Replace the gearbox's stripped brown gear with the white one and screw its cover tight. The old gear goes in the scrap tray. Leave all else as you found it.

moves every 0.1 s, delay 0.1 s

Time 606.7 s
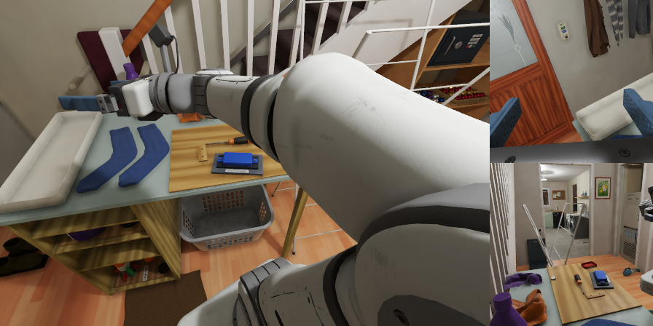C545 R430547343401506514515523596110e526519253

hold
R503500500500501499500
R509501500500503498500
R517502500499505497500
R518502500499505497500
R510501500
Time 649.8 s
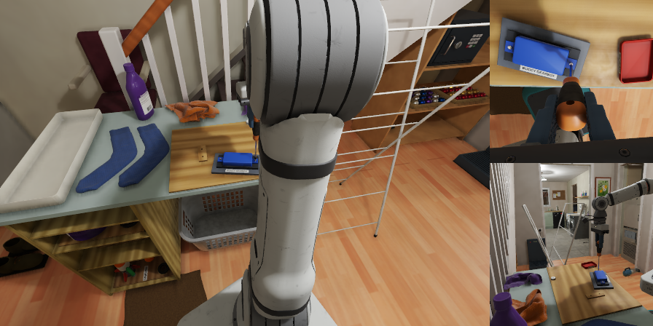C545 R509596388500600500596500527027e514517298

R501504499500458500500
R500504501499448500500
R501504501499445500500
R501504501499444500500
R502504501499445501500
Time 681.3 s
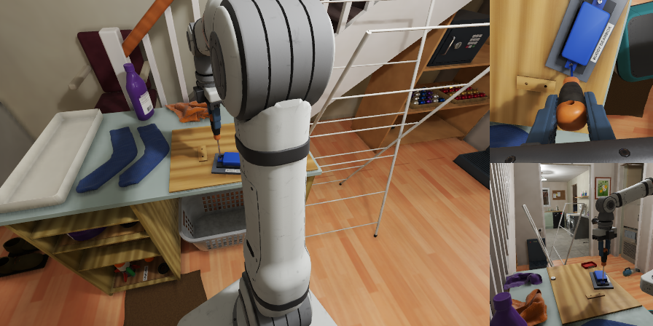C545 R477596390500600500551500414027e506519304

R499504500500497499500
hold
hold
R501500501
R502497501500503501500
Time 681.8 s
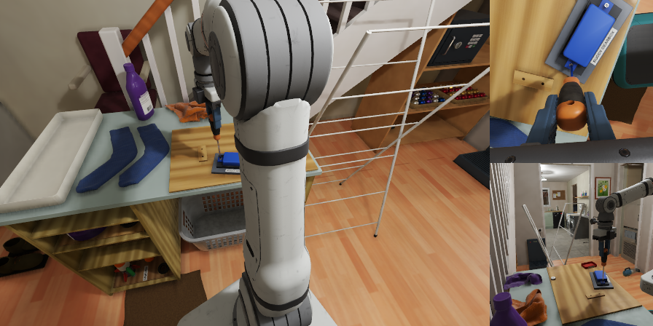C545 R477596390501600500553500415027e506519304

R501496501500521500500
R500497501501541499500
R499499501501552499500
R501500501501554500500
R501500500501554500500
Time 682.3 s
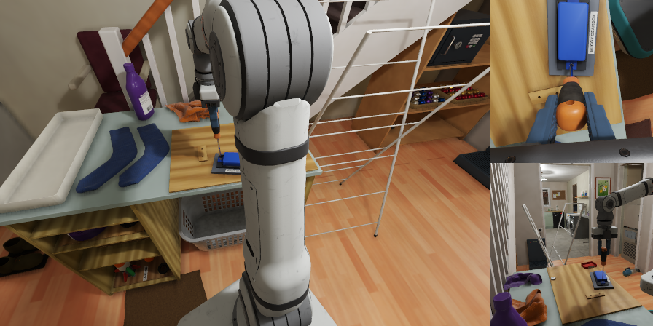C545 R477595390501600500487500401027e506519304

R501500500501554500500
R500499500501554500500
R501499500501554500500
R501500501500554500500
R501500501500555500500
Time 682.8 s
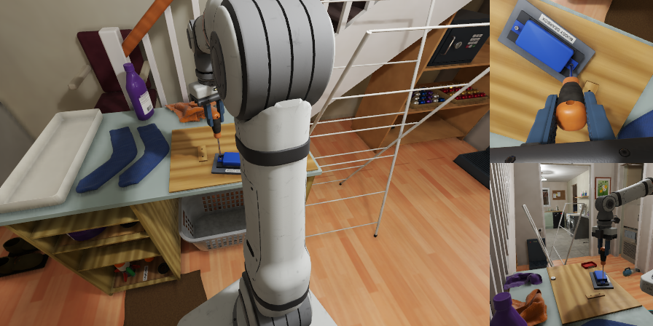C545 R478595391500600500406500465027e506519304

R500500500501555499500
R500499499501554499500
R501500499501554500500
R501500500501554500500
R501500499501554500500
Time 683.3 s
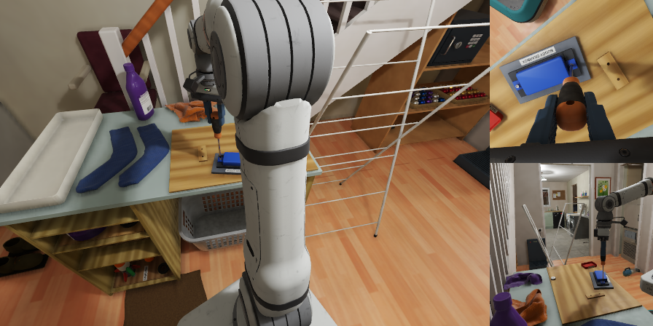C545 R478595390500600500414500551027e506519304

R501500499501554500500
R501500499501554500500
R500500499501554500500
R500500500500554500500
R501499500500555500500
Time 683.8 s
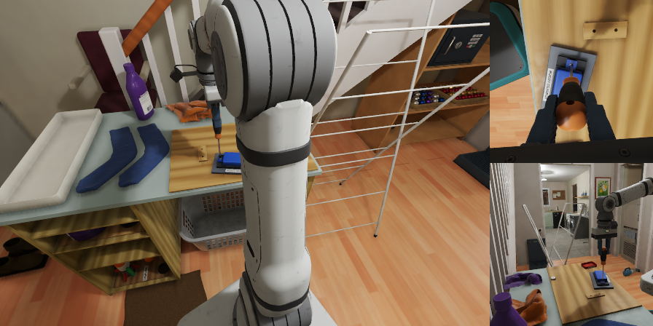C545 R478595390500600500495500600027e507519303

R499500499501555499500
R499500499501554499500
R500500499501554500500
R500500499501551500500
R500503498501532500500
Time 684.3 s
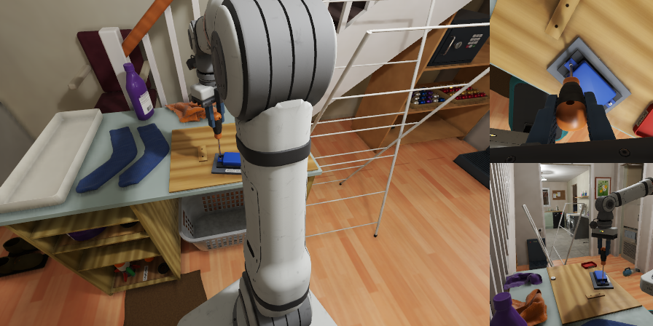C545 R478595390500600500580500560027e506519303

R500507500500508500500
R500506502499480500500
R500504502499458500500
R500504500500448500500
R501504500500445501500
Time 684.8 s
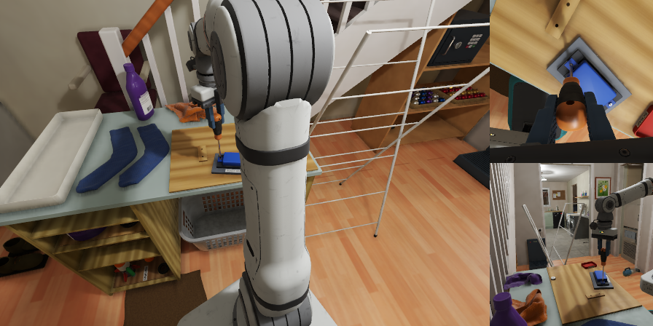C545 R478596390501600500552499586027e506519303

R499504501499444500500
R499504503498445500500
R499504501499445500500
R500504501499445501500
R500504501499444501500
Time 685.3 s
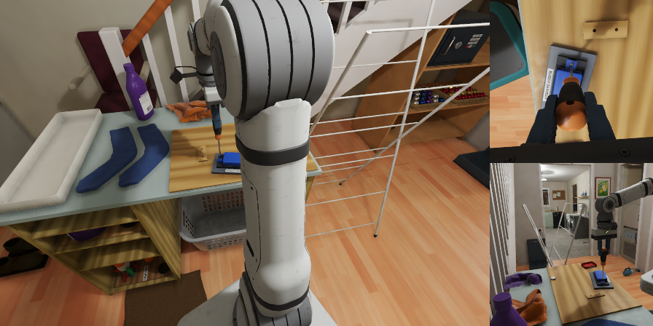C545 R478596390501600501457499590027e506519304

R499504501498444500500
R499504500499444500500
R499504500499445500500
R499505501498445500500
R499505501498445500500
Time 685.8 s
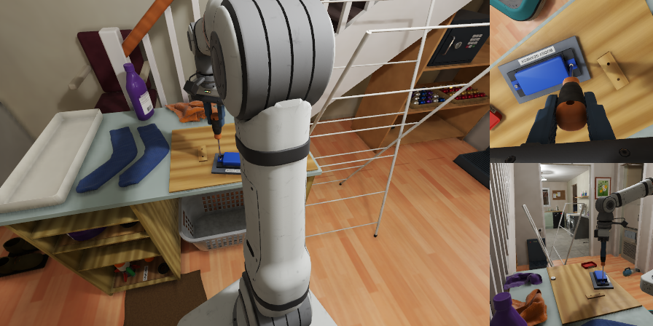C545 R478596391500600501401500514027e506519304

R499505501498444500500
R499505499499444500500
R500505499499445500500
R500505499499445500500
R500505500498445500500
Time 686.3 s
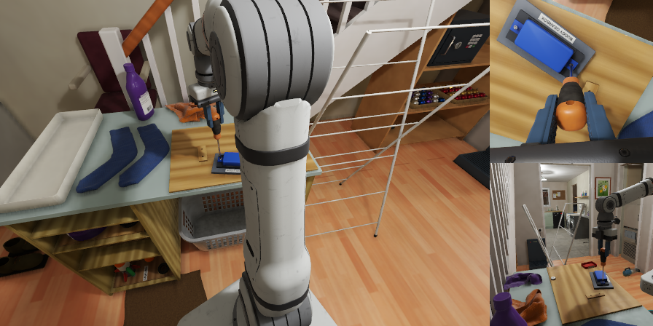C545 R477596391500600501434501425027e506519304

R501505499499444500500
R501505499499444500500
R499505499499445499500
R500505500499445499500
R500505500499448499500
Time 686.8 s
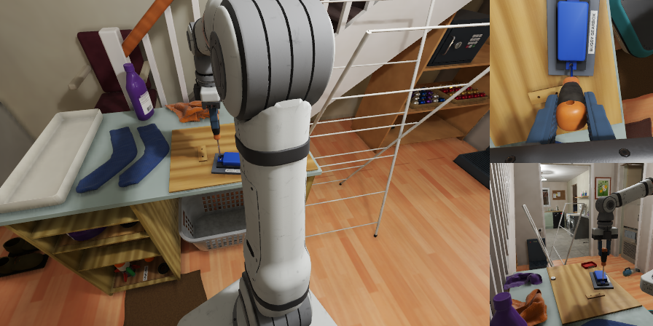C545 R477596390500600500526500403027e506519304

R501505500499466500500
hold
R501505500500497500500
hold
hold
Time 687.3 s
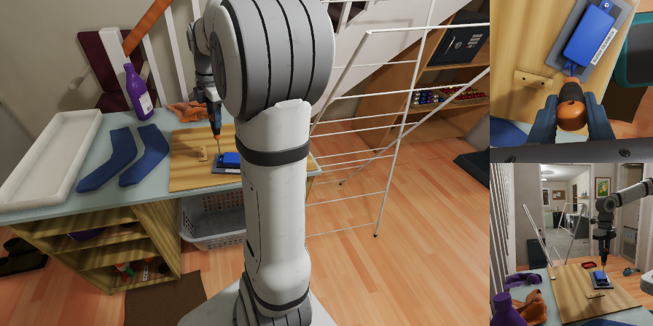C545 R477596390500600501553501415027e506519304

R500501501
R500497501500503499500
R500496501500521499500
R501497500501541500500
R500500501501552500500
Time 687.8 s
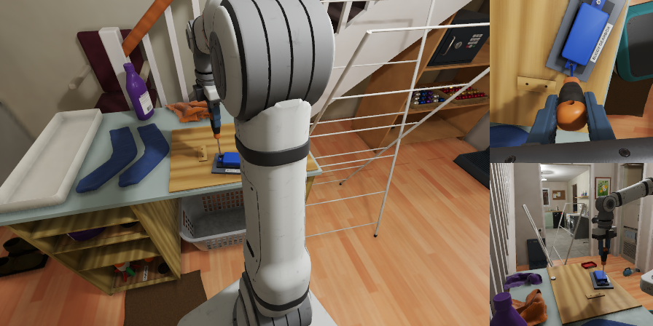C545 R477595390500600500526500403027e506519303

R500500501501554500500
R501500501500554500500
R501499501500554500500
R499500500501554499500
R499500500501554499500
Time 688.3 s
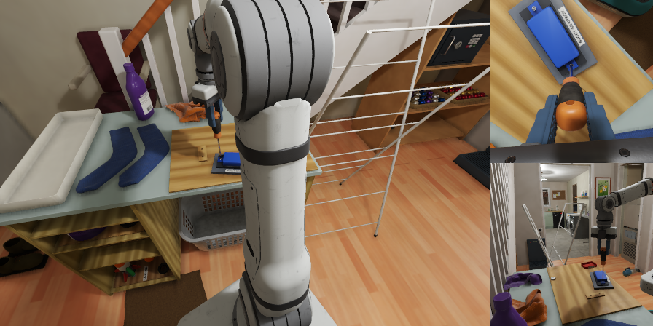C545 R477595390501600500434500425027e506519304

R501500500501554500500
R502499501501555500500
R501500500501555500500
R501500499501554500500
R501500499501554500500
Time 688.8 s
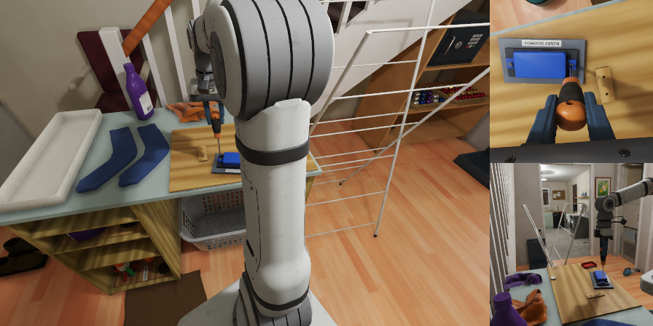C545 R478595390500600501401500514027e506519304

R501499501500554500500
R501500501500554500500
R501500499501554500500
R499500499501554499500
R499499499501554499500
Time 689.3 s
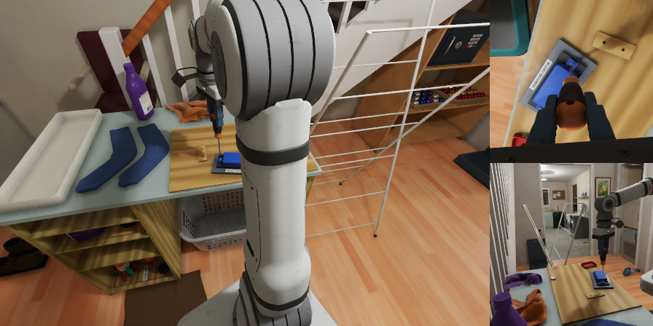C545 R478595390500600500457500590027e506519304

R501500499501554500500
R501499499501554500500
R500500498501555500500
R500501499501555500500
R500500499501554500500
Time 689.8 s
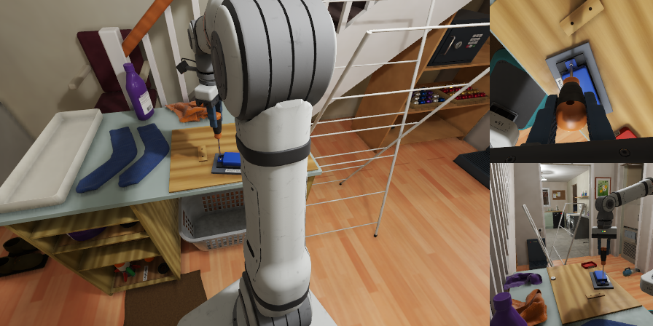C545 R478595390500600500552500585027e507519303

R498500499501550499500
R498504500500532499500
R500506500500509500500
R501505500500480501500
R501504501499458501500
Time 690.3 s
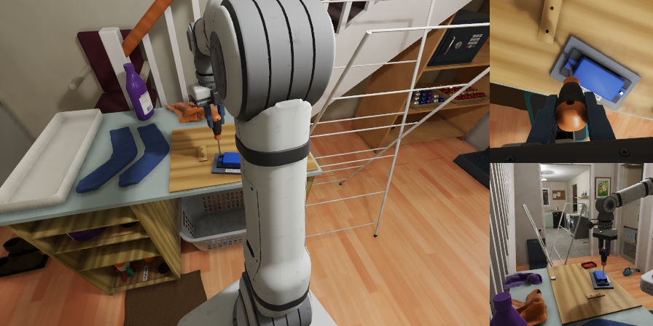C545 R478596390500600500579499561027e506519303

R500504501499447500500
R500504501499445500500
R501504501499445501500
R501504501499445501500
R499504501499445500500
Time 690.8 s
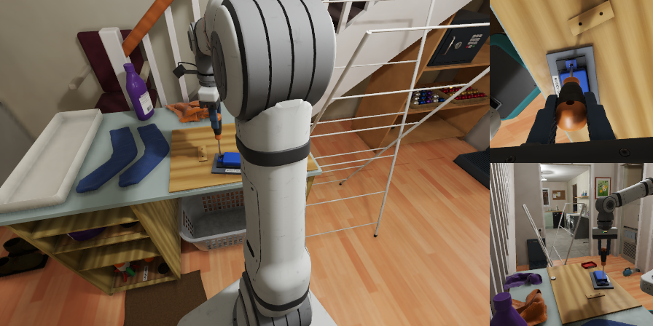C545 R478596390500600500495500600027e506519304

R499504501499444500500
R499504500499444500500
R500504502498445501500
R499504501498445500500
R499504501498445500500
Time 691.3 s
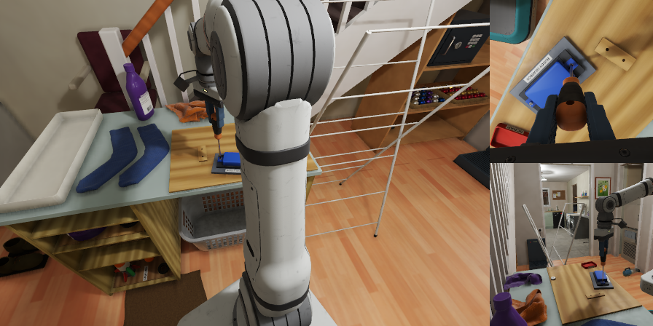C545 R478596391501600500414500551027e506519304

R499504500499444500500
R500504500499444501500
R499504499499445500500
R499504499499445500500
R500504499499444500500
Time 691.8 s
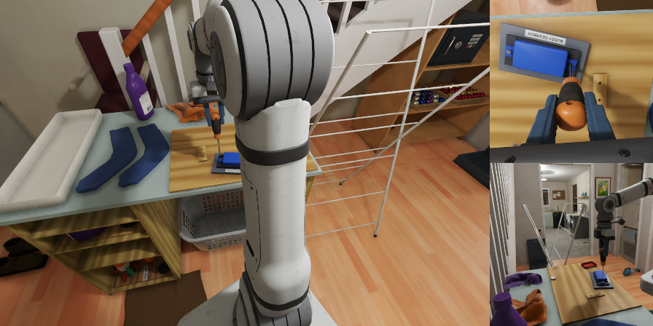C545 R477596391500600501410501456027e506519304

R500504500498444500500
R500505501498445500500
R499505499499445499500
R500505499499445500500
R500505499499444500500
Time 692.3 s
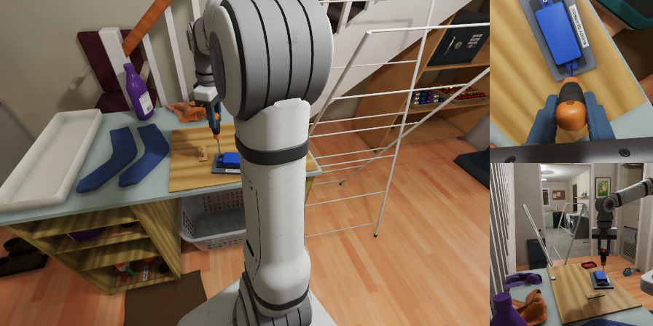C545 R477596390500600501497501400027e506519304

R501505499499444500500
R501505500499448500500
R501505501499467500500
R500505501499487499500
hold
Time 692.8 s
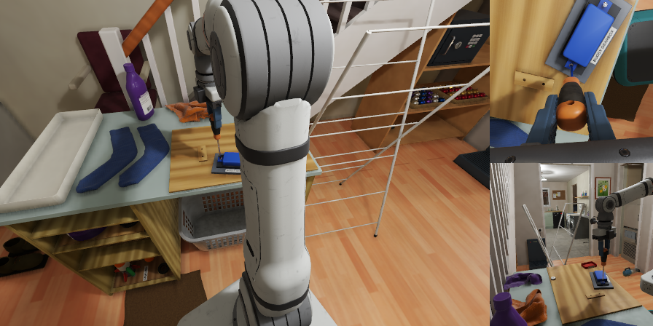C545 R477596390500600500553500415027e506519304

hold
R501501500500499500500
R501497501500503500500
R501496500501521500500
R500497501501541499500
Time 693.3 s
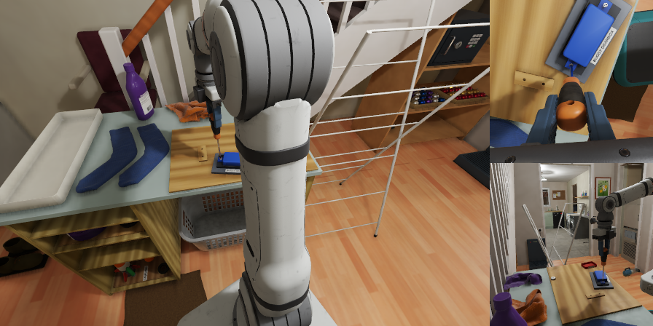C545 R477595390500600501535500406027e506519303

R500499500501552500500
R500500500501554500500
R501500500501554500500
R501500502500554500500
R501500502500554500500
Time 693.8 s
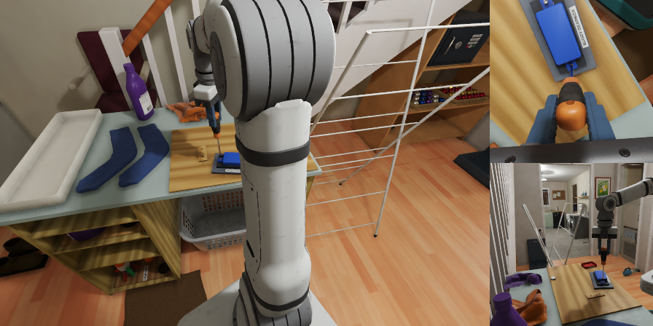C545 R478595391500600500441500419027e506519304

R501499500501554500500
R499499500501554499500
R501500499501554500500
R501501501500554500500
R501499499501555500500
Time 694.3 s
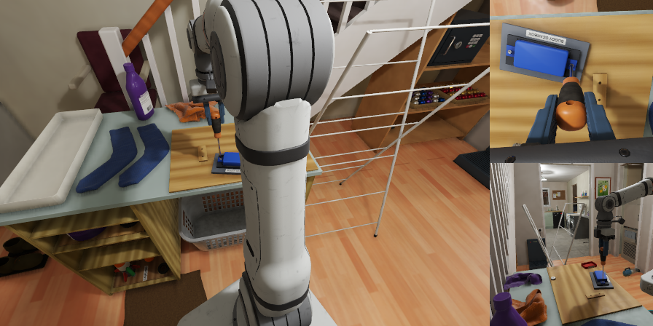C545 R478595391500600500400500494027e506519304

R501500499501555500500
R501500499501554500500
R501500501500554500500
R499500501500554499500
R499500499501554499500
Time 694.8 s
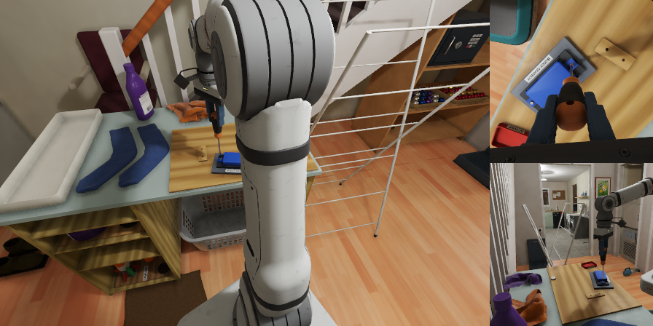C545 R478595390501600500448501586027e506519304

R501499497502554500500
R501499499501554500500
R500500499501554500500
R500501499501554500500
R500499498501555500500
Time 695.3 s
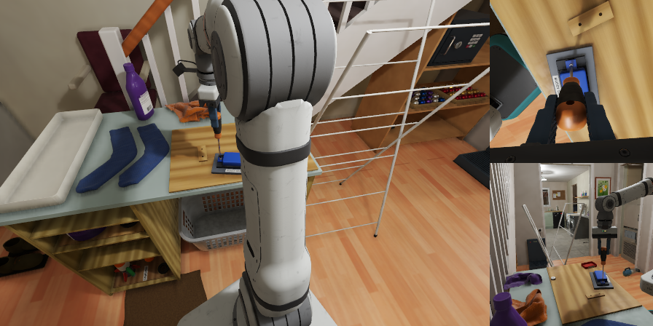C545 R478595390500600501543499590027e507519303

R500499500500555500500
R498501501500551499500
R499504501500532499500
R500506499501508500500
R502505500500480501500
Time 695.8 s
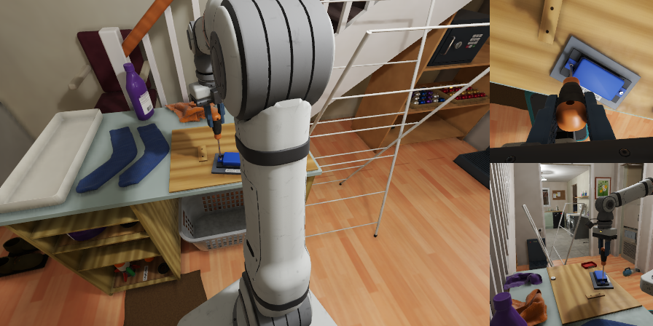C545 R478596390501600500585499553027e506519304

R502504500500458501500
R500504501499447500500
R499504501499445499500
R500504501499445500500
R500504501499445500500
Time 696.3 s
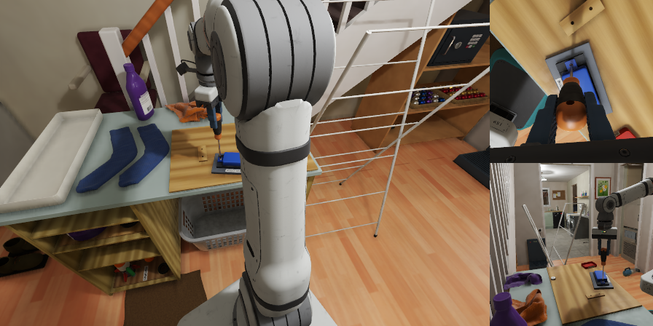C545 R478596390501600500514500599027e506519304

R501504501499445501500
R500504501499444500500
R500504501499444500500
R499504501499445500500
R500504500499445500500
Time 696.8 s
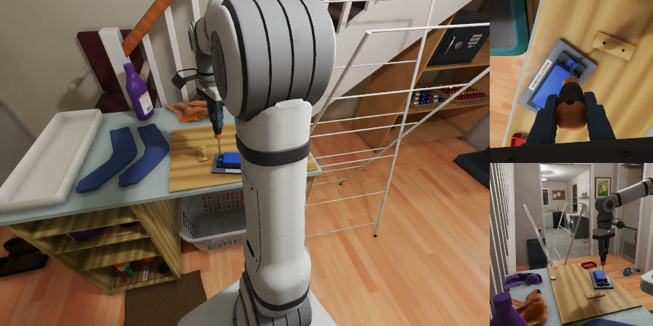C545 R478596391500600501425500567027e506519304

R500504500499445500500
R500504500499444500500
R498504501498444499500
R498504500499445499500
R500504500499445500500
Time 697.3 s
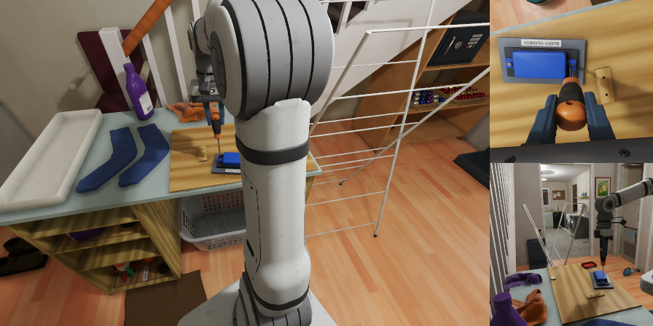C545 R477596391501600501403501475027e506519304

R500504499499444500500
R500504499499444500500
R500504500499445500500
R501504500499445500500
R499505499499445499500
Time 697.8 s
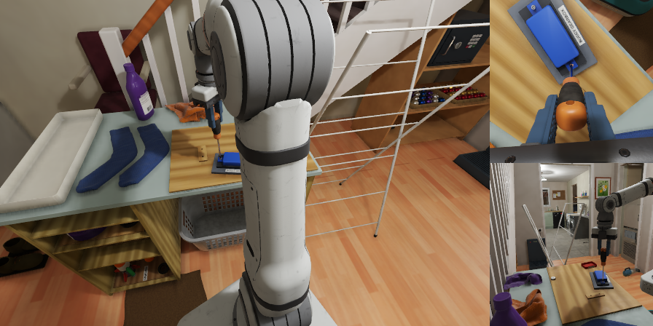C545 R477596390500600500468500405027e506519304

R499505500499445499500
R501505500499444500500
R501505499499448500500
R501505499500467500500
R499505500500486499500
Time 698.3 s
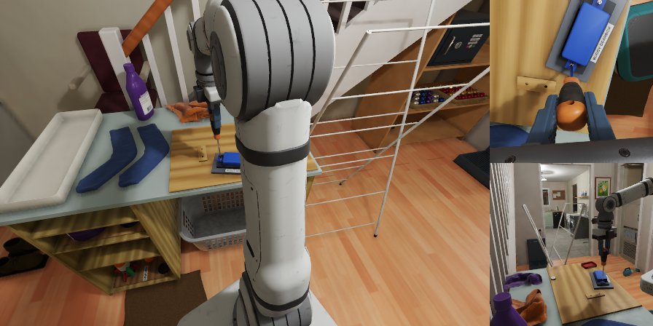C545 R477596390500600501551501414027e506519303

hold
R501505501499499500500
R501505501
hold
R500504501
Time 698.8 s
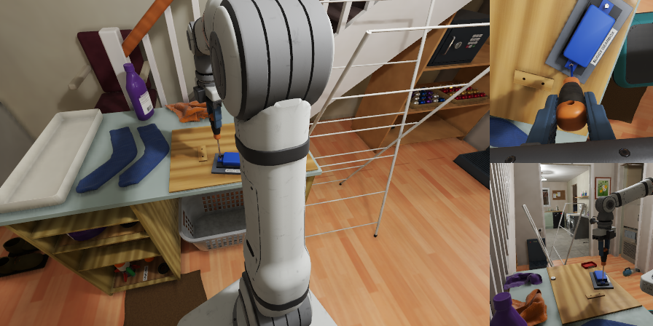C545 R477596390500600500553500415027e506519304

R500500500
R501497500500503500500
R501496500501521500500
R501497500501542500500
R499499501501552499500
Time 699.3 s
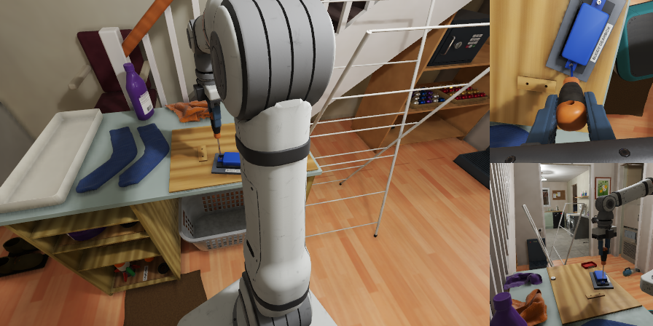C545 R478595390500600500516500401027e506519303

R499500500501554499500
R500500500501554500500
R501500500501554500500
R501500502500554500500
R501500502500554500500
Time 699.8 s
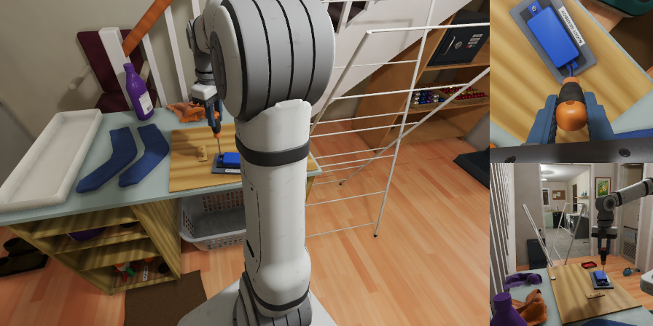C545 R477595390501600500434500425027e506519304

R501500500501554500500
R501499499501554500500
R501499499501554500500
R501500500501555500500
R499500499501555499500
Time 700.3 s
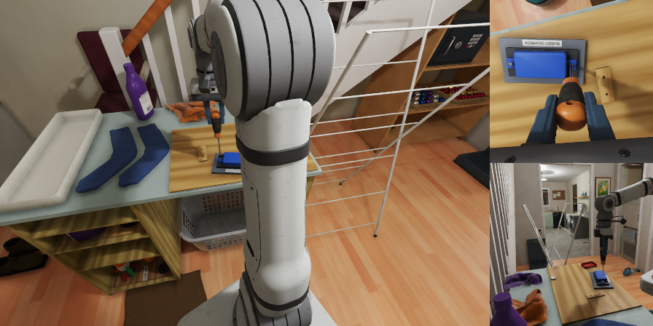C545 R478595390500600500401500514027e506519303

R499500500500554499500
R501500501500554500500
R502500500501554500500
R501499499501554500500
R500499499501554500500
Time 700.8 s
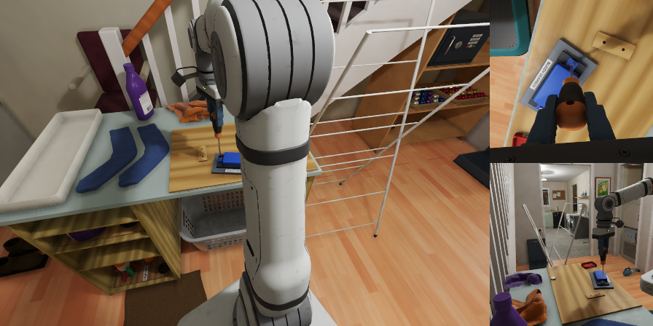C545 R478595390500600500457500590027e506519304

R501500499501554500500
R499500499501554499500
R499500499501555499500
R500500499501555500500
R500500499501554500500
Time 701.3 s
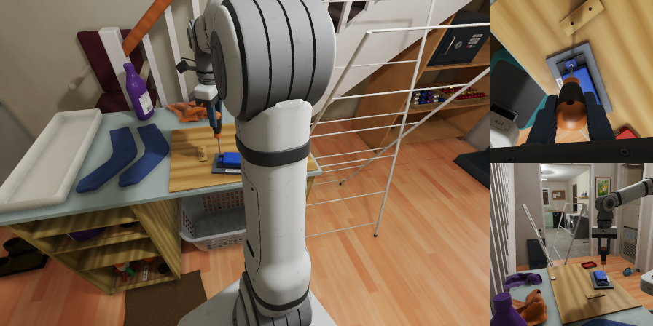C545 R478595390500600500552500585027e507519303

R500500499501550500500
R498504500500532499500
R501506499500509500500
R500506499500480500500
R500504501499458500500
